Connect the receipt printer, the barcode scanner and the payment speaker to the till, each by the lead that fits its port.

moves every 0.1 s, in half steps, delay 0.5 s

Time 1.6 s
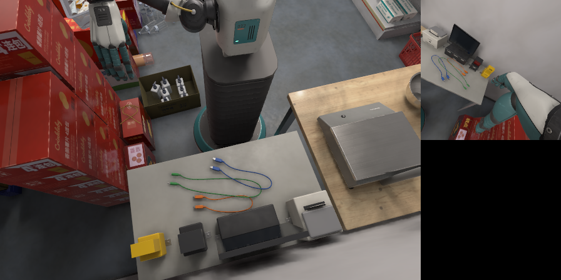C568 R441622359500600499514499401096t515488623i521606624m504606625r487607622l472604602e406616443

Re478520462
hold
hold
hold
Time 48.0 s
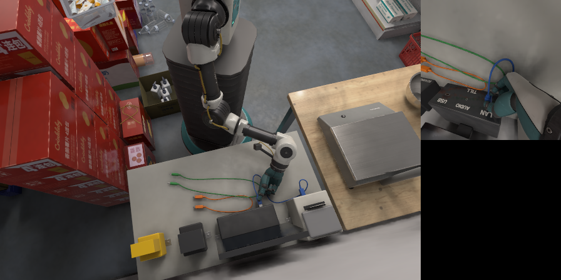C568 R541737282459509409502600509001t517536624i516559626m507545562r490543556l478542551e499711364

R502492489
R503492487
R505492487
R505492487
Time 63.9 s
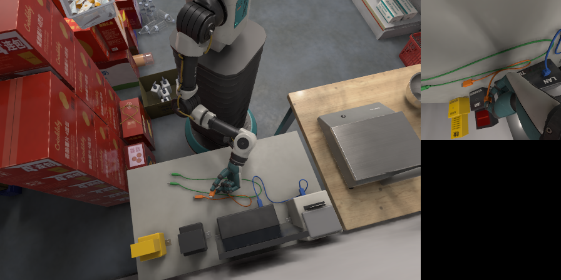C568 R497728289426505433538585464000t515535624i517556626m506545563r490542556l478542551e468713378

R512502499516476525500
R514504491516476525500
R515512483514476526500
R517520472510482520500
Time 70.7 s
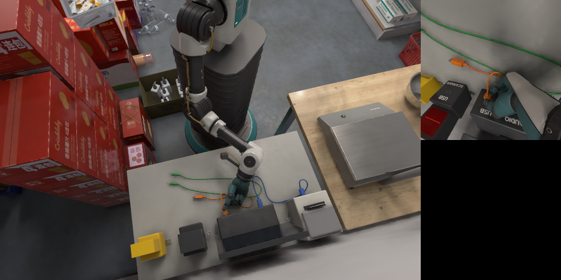C568 R507737272458503409500600504000t519539622i516559626m506545563r490542556l478542551e479712370

Rt496493502i499504499m500499503r500499504l500499503
Rt496497502i500501500m500499507r500498507l501498506
R501498506t497499501i500499500m500501505r500500504l500499504
R498504521i500498500m500500503r500500504l500500503
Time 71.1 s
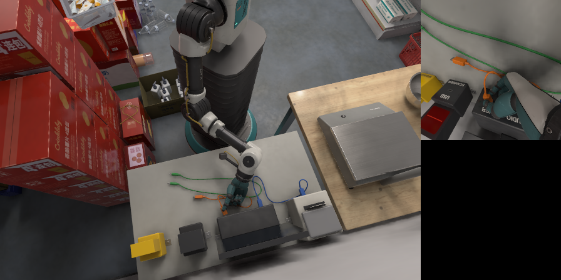C568 R507736271458502409500600502003t520536622i515563626m506545563r490542556l478542551e479712370

R495508534m500500502l500500502
R496506529m500500502r500500502
R497500517i500499500m500500502r500500502
Rm500500502r500499501l501500501
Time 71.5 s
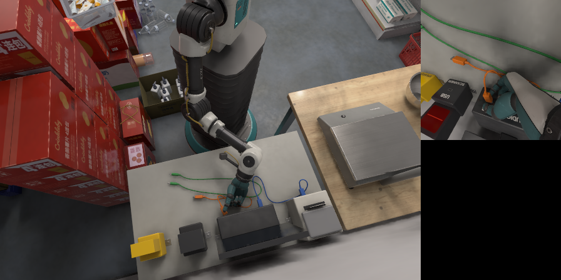C568 R507736272458502409500600502010t516530624i515566626m507544569r490541562l478540557e479712370

Rm500500502r500499501
Rm499500502
R500498502
Rm500500501
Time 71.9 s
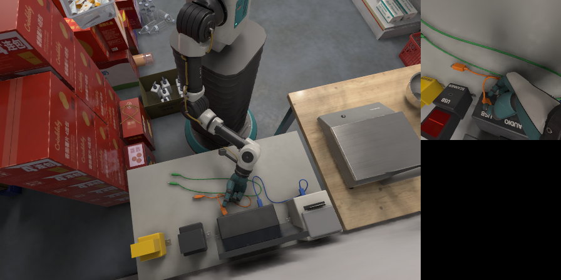C568 R506737277458502409500600502009t515530624i515564626m507544571r490541565l478540558e477713374

hold
hold
R500500502
hold
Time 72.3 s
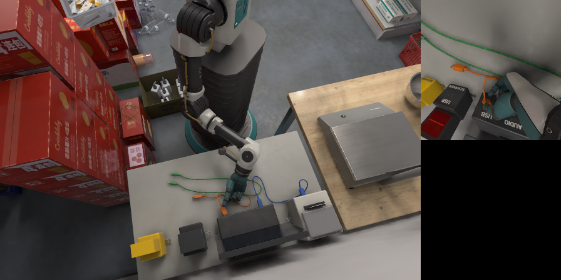C568 R506737277458502409500600502009t515530625i515564626m506543574r490540566l479540559e477713374

Rm500501501
hold
hold
R500496502m499501501
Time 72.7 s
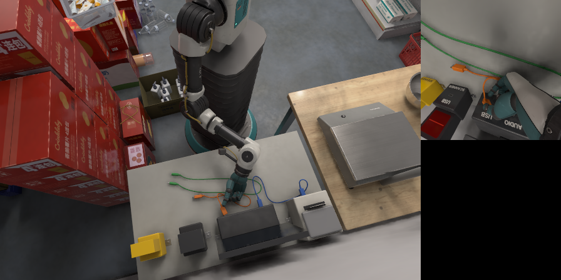C568 R506738277458502409500600502009t515530625i515564626m506543574r490540566l479540559e477713374

R498494502t500505500i501495500
R498494502
Rt500505500i501494500m500500499
Rt500505500i500495500
Rt500505500i500495500
Rt500503500i501494500
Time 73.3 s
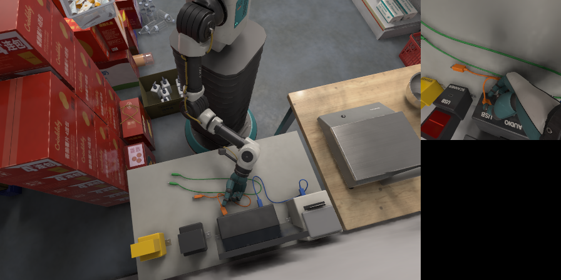C568 R506737277458502409500600502008t515531625i515563626m506544575r490540566l479540559e476713374

Rt500504498i501495498
Rt500505498i501495498m500500497r500500497l500500498
R502496500t500506498i500496498
R503496497i500496499m500500497r500500497l500500497
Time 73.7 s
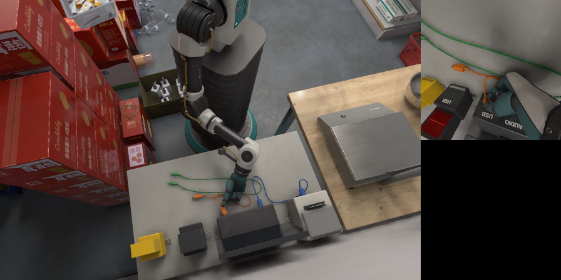C568 R506737277458502409500600502000t515536625i516557626m506544574r490540566l479540559e476713374

R507496494t500505499i501495499m500500497r500500497
R506494491t500506499i501494499m500500497l500500498
R506494489t500507498i501494498m500500497r500501498l500501498
Rt499507498i501494498m501500497r500501498l500501498
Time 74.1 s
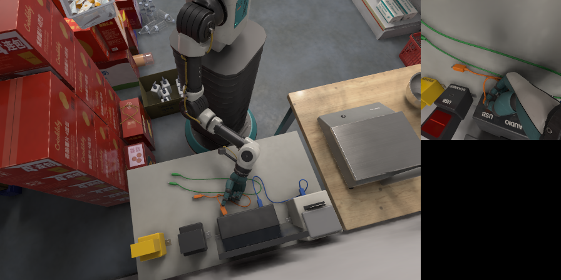C568 R506737277458502409500600502000t516539624i517553625m506544571r490540564l479540558e476713374

R506496489t499509497i501493497l500501498
Rt499508498i501494498m500500499r499501498
hold
R506496491r500501500
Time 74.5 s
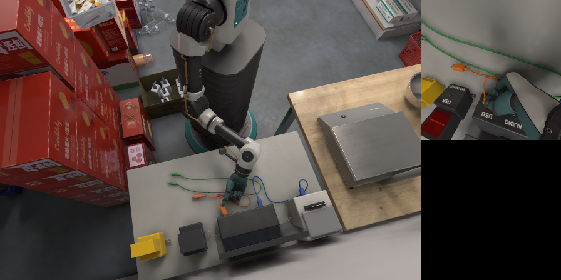C568 R506737277458502409500600502000t517539624i517551625m506544568r490540561l479540555e477713374

R507500496
R508502500t498508497i500493497
R506502501t498504498i500497498m500500502r500499501l500500501
Rt498495499i499506500m500500506r499500503
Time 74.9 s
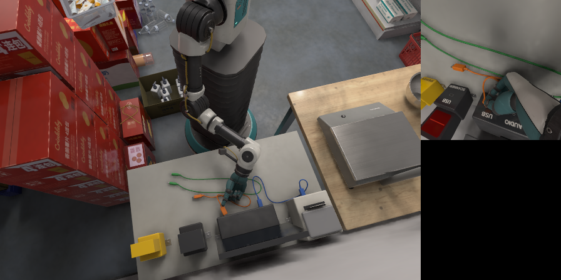C568 R506737277458502409500600502000t518540625i518551625m506544566r490542558l478541553e477713374

Rt498490500i498512500m500499507r500499506l501498504
Rt497488501i498513501m500500506r500499505l500499503
Rt497489501
Rt497492500m500501503r500500502l500500502
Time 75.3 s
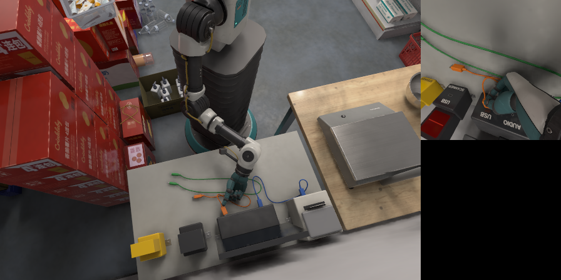C568 R507738277458502409500600502000t517540624i517551625m506544566r490542559l478541553e478713374

Rr500500501
Rt497497500
R500496500t497499501l501500501
R496494501t497501501
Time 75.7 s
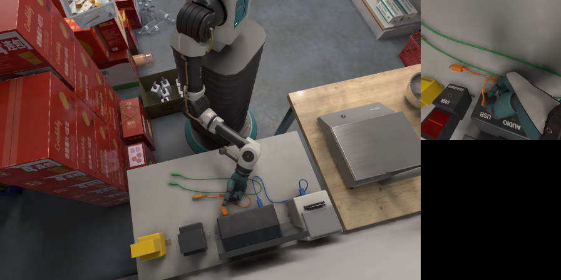C568 R507738277458502409500600502008t517531624i515563625m506543574r490540565l478540557e478713374

R496494501l500500501
Rt498503500m500500499
R500496500
Rt499503499
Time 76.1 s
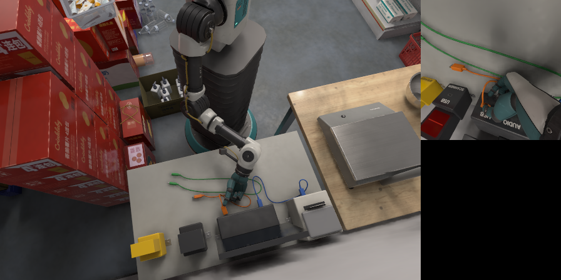C568 R507737277458502409500600502014t515525624i515564626m506544575r490541566l479539558e477713374

hold
Rt499502499
hold
hold
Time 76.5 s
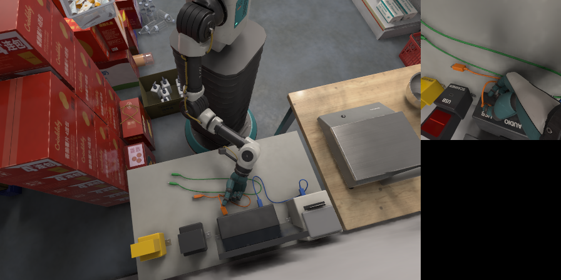C568 R506737277458502409500600502012t514527625i515564626m506544575r490541566l478539559e476713374

R502498502t499499500i500501500
R509498514t499494500i500505500
R518494529t499493500
R526468544
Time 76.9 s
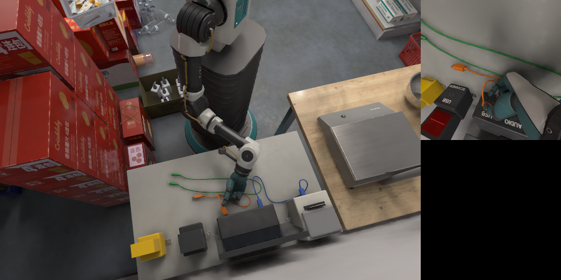C568 R506737277458502409500600502010t515530624i515564626m506544575r490541566l478539559e476713374

R527440549500500498500t501499500
R520436545496508489500
R513448534491516477500
R508464519488520472500
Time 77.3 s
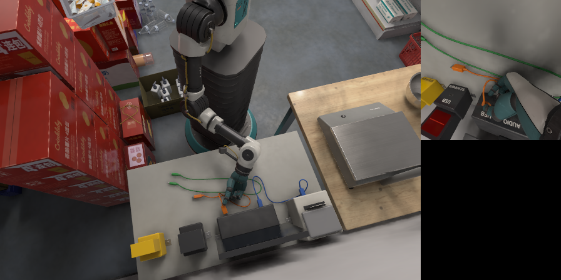C568 R508737280458502409500600502016t514525624i515568626m506544575r490541566l478539559e478714376

R506476511487522470500
R506482507487522470500
R505484505488522472500
R503486503486522472500
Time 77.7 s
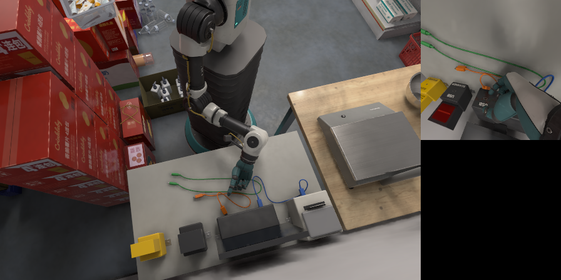C568 R512727288456502410505600500018t515524624i515569626m506544575r490541566l478539559e480715380

R500488502486522472500
R500490502487522470500
R500492500487522470500
R500492500487522470500
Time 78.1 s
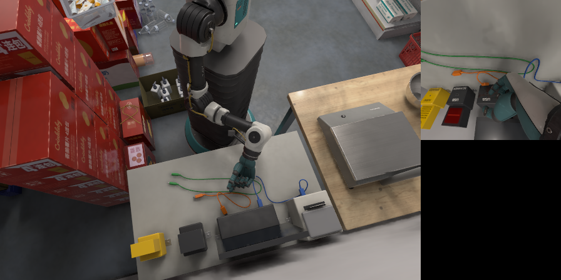C568 R512723290443506418526596489018t515524624i515569626m506544575r490541566l478539559e481715380

R500492500488520472500
R500492500488522472500
R500494498486522472500
R500494498486522472500
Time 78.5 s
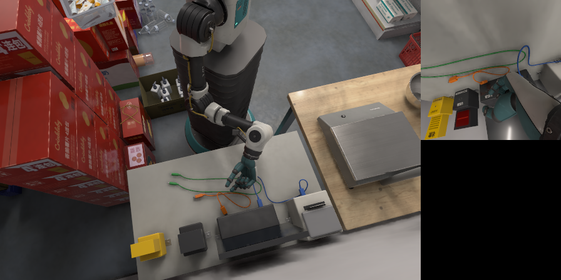C568 R512721290433512427542587475018t515524624i515569626m506544575r490541566l478539559e482715379

R500494498488522472500
R500494498488522472500
R500494498488522472500
R498496498486522472500
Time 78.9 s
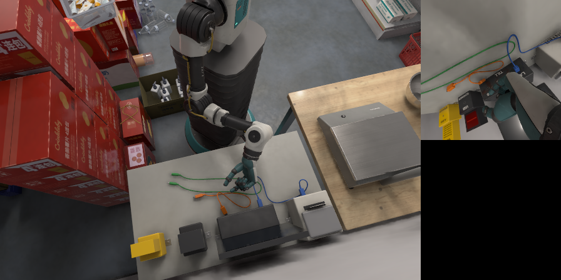C568 R511721290424522438555572458018t515524624i515569626m506544575r490541566l478539559e481714376

R497494497486522472500
R497494497488522472500
R497496497487522470500
R497496497488522472500
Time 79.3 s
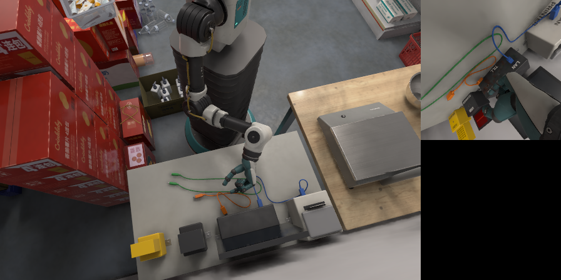C568 R511720290421533448560556443018t515524624i515569626m506544575r490541566l478539559e479713374

R497496497486522472500
R497494497486522472500
R498496498488522472500
R497496497488524472500
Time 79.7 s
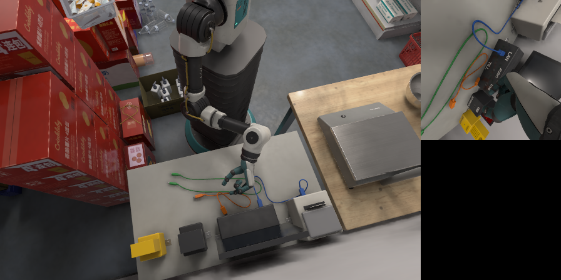C568 R510721289422545458560537429018t515524624i515569626m506544575r490541566l478539559e477712372

R497496497488524472500
R497496497488522472500
R497496497486522472500
R495498497486522472500
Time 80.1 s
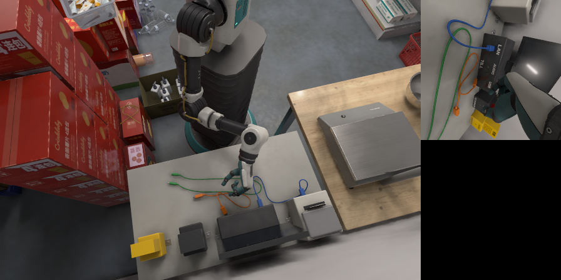C568 R510721288426557465553518417018t515524624i515569626m506544575r490541566l478539559e474711371

R495498497488522474500
R498496498492514483500
hold
hold
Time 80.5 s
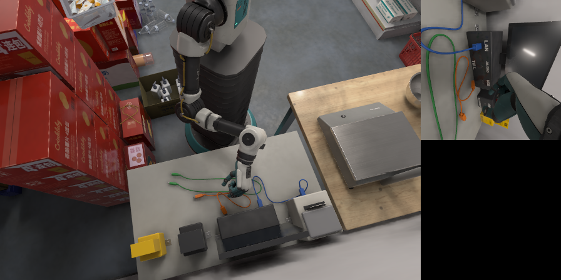C568 R509721287434569471540501409018t515524624i515569626m506544575r490541566l478539559e472710369

hold
hold
R500498500496510489500
R498498498491520477500
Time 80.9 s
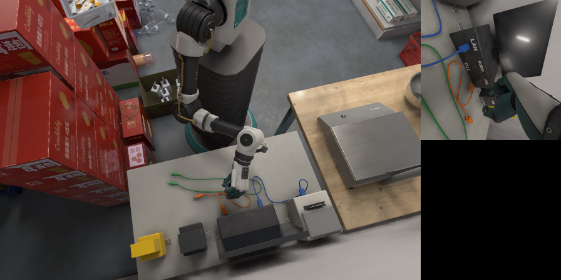C568 R509721287440575474530491405018t515524624i515569626m506544575r490541566l478539559e470710368

R495498497488522472500
R495498497488522472500
R495496497486524472500
R495496497486524472500
R496498499488524472500
R496498499488522472500
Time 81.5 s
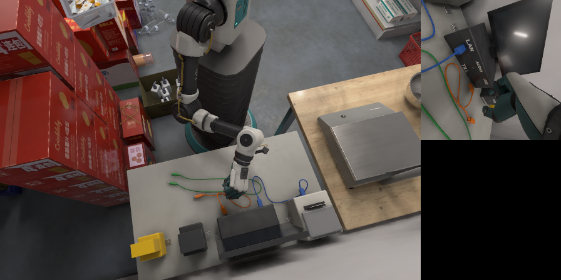C568 R509722287444579475523486404018t515524624i515569626m506544575r490541566l478539559e469709368

R495500497488522472500
R495500497488524472500
R497500497488524472500
R497500497488522474500
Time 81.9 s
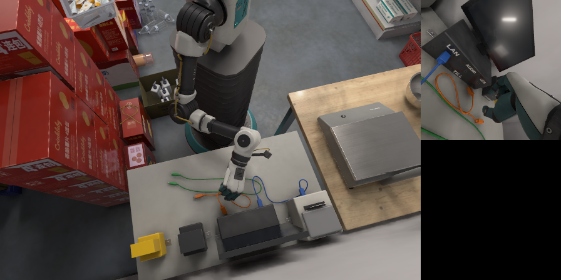C568 R508722285459588476500473404018t515524624i515569626m506544575r490541566l478539559e465708367

R495500497488522474500
R496500499488524472500
R496500499488524472500
R496500499488524472500
